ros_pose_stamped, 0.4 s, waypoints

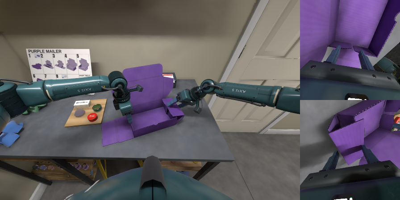R 553 -126 68, 20 61 -77, -30 79 54, 71. L 469 113 79, 4 -7 -100, -93 -36 -1, 57. Base. Head 1 43. Camera 109 1 520, 73 1 -68, 2 -100 0
right_pose: {position: {x: 0.5530, y: -0.1264, z: 0.0679}, orientation: {x: -0.114, y: 0.934, z: 0.307, w: 0.145}}
right_gripper: {position: 0.0714}
left_pose: {position: {x: 0.4686, y: 0.1133, z: 0.0789}, orientation: {x: 0.825, y: -0.563, z: 0.034, w: 0.018}}
left_gripper: {position: 0.0571}
base: {forward: 0.0000, left: 0.0000, turn_left: 0.000}
head: {pan: 0.017, tilt: 0.750}

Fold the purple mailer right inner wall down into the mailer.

right_pose: {position: {x: 0.5527, y: -0.1076, z: 0.0711}, orientation: {x: -0.117, y: 0.936, z: 0.298, w: 0.148}}
right_gripper: {position: 0.0712}
left_pose: {position: {x: 0.4645, y: 0.1141, z: 0.0590}, orientation: {x: 0.824, y: -0.566, z: 0.021, w: 0.023}}
left_gripper: {position: 0.0599}
base: {forward: 0.0001, left: 0.0002, turn_left: 0.001}
head: {pan: 0.015, tilt: 0.747}
